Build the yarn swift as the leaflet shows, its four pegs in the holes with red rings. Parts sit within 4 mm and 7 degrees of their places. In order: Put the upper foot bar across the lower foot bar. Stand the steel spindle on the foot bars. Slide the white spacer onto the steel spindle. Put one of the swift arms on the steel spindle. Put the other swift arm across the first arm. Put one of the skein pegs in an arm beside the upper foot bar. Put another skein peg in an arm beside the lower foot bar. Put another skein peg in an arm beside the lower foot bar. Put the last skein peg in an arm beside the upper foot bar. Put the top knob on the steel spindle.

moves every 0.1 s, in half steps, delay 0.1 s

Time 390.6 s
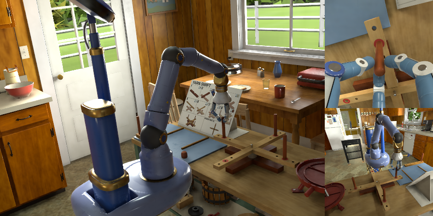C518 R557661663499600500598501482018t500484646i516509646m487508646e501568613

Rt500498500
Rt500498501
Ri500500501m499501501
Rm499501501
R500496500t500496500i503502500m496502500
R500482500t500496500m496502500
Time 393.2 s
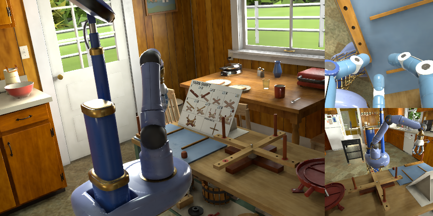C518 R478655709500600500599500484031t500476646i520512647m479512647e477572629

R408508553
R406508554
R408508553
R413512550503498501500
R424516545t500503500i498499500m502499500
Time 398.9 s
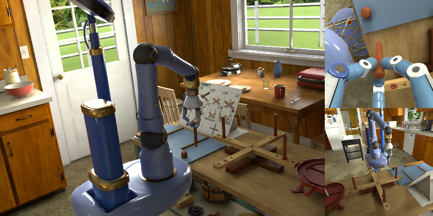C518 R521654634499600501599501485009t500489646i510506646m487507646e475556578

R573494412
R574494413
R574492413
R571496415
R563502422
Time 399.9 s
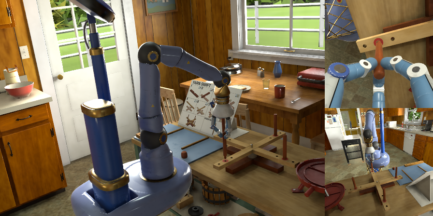C518 R548656601499600501599501485009t500489646i510506646m487507646e479556579

hold
hold
R499504498499500498500
R497508499496500497500
R497510499
R500512500
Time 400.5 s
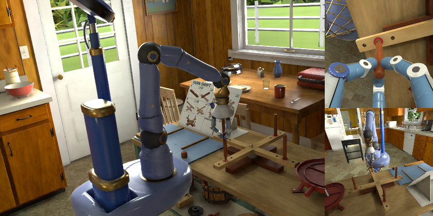C518 R548657601500600499599499486009t500489646i510506646m487507646e479556579

R500512500
R500510500
R500510500
R500512500
R498512501
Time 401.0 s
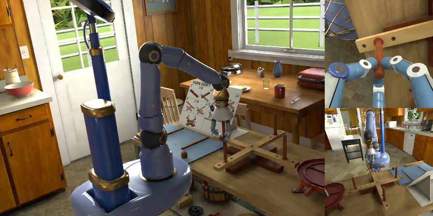C518 R548660601501600499599499486009t500489646i510506646m487507646e480557581

R498510501
hold
R500502500
hold
hold
Rt500515492i481490488m519489488
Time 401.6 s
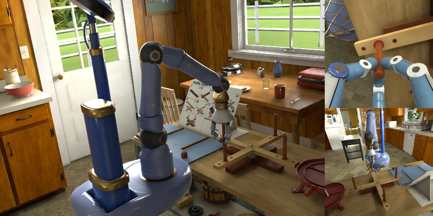C518 R548662601501600499599499485009t500489646i510506646m487507646e481557582

Rt500505498i493496497m507496497
Rt500499500i501500500m499500500
Rt500499500i501500500m499501500
Rt500498499i501501499m499501499
Rt500498499i501501499m499501499
Rt500495500i505503500m497502500
Rt500495500i505503500m496503500
Rt500496501m498502501
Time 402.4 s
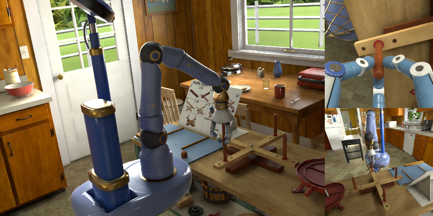C518 R548662601501600499599499485019t500483646i514508646m483509646e481557582

Rm500500501
hold
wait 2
R500482500t500496500i503502501m497502500
R498464501
R483450507i503502500
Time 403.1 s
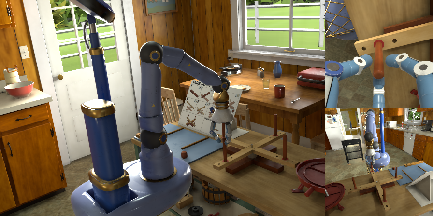C518 R548661601501600499599499486025t500479647i518510646m482510647e481557581

R464454517
R441488529501500502500e468502451
R422526541t500503500i497498500m503498500
R421546553t500504499i496497499m505497498
R426550562t500512495i486492494m514492493
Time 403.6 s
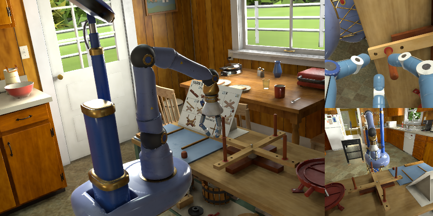C518 R536656607501600499599499486031t500477647i520512646m480512647e473557570

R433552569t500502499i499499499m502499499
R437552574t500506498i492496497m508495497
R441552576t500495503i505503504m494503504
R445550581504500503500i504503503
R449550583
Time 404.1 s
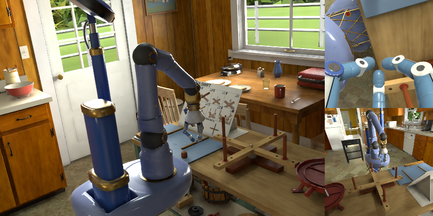C518 R518669625501600498599499486012t500484645i512507644m489507644e475556578

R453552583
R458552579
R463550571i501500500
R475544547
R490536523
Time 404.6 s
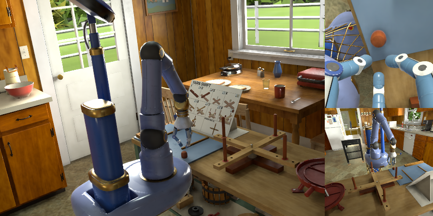C518 R505683645500600499599500486023t500480647i517510647m483510647e481559599

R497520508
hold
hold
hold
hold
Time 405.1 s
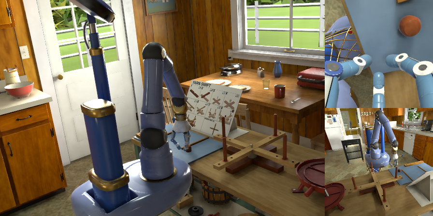C518 R504688648499600500599501486024t500480647i517510647m483510647e482560605

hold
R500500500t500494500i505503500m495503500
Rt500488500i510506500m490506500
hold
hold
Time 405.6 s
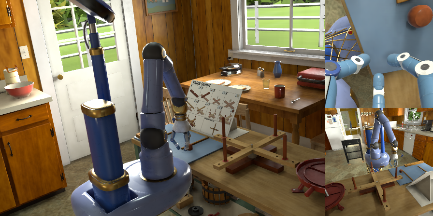C518 R504688649499600500599501486033t500474647i521512647m479512647e482560605

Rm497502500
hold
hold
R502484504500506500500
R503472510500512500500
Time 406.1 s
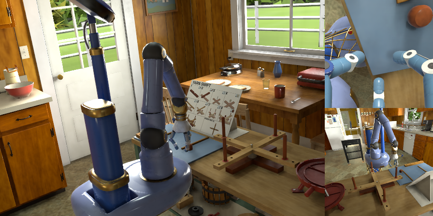C518 R504688649499600500599501485047t500468647i527516647m472516647e482560605

R506474520500520500500
R511484530500530500500
R514494535500536500500
R512500536500538500500
R512502536500538500500
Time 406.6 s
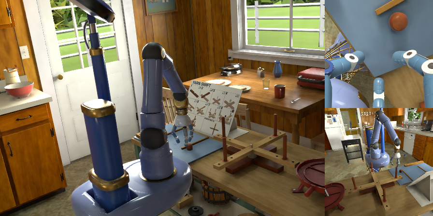C518 R506683656499600500592501461047t500468647i527516647m472516647e482561605

R512502536501538497500
R515502537501538497500
R513502538502538499500
R512506536500538500500
R511510530500534500500
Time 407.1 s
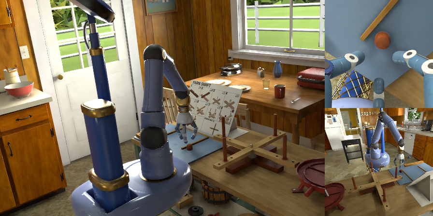C518 R510684666500600500572500431047t500468647i527516647m472516647e482564614

R508518523502524499500
R505522513502514499500
R503516505
R503506501
hold
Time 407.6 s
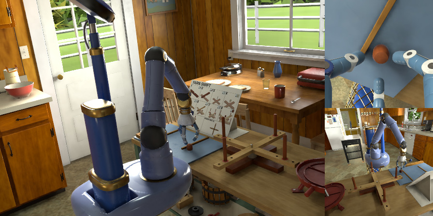C518 R511688670500600500560500420047t500468647i527516647m472516647e483567621

hold
R503508501
R507518501t500504500i497498500m503498500
R506528499t500509500i493496500m508496500
R504534498t500513500i489494500m511494500
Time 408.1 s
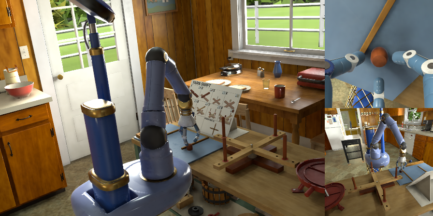C518 R512691670500600500560500420044t500470647i526515647m474515647e484568622

R502528499t500509500i492495500m508495500
R500520500t500507498i492495497m508495497
R500510500t500506497i492495496m509495496
R500508500t500505497i493496496m508495496
Ri494497497m507496497
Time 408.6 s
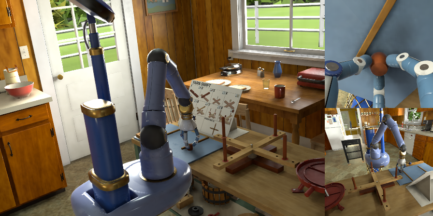C518 R513695670500600500561500420026t500480646i518510646m481511646e485570626

Ri494497498
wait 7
R501490497
R503474489
R512462462t500504499i494498498m506496498
R524458433i496498499m503498499
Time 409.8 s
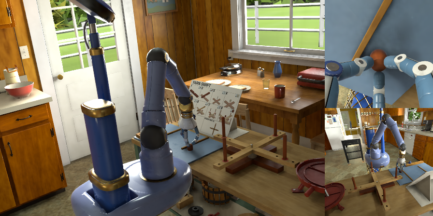C518 R513692668500600500561500420016t500484644i514508645m487508644e485569623

R536466413t500502500i497498499m503498499
R544476411t500497502i503501502m497502503
R532486445t500501500i498499500m502499500
R512494480498500501500t500497502i504502503m496502503
R502500499t500502499i498499499m502498499
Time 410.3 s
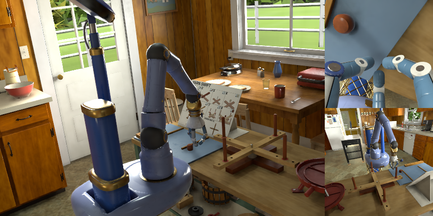C518 R521685651500600501561501420015t500484645i513507645m487508645e486562609

Rt500498501i503501501m497501501
R500498500500500500500t500498501i503502501m497502501
R499490503500498500500t500492501i509505501m492505501
R497478504500492500500t500487501i512507501m488507501
R497476511500484500500t500487500i512507500m488507500
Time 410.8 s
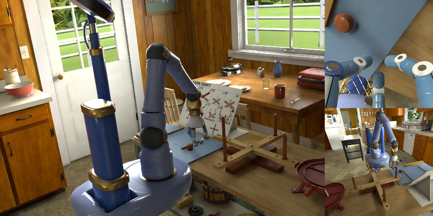C518 R521684651500600500562501421025t500479647i518510646m482510646e486562608

R491482518500476500500
R489492522500470500500
R490500523500466500500t500499500
R490504523500464500500
R490504523500464500500
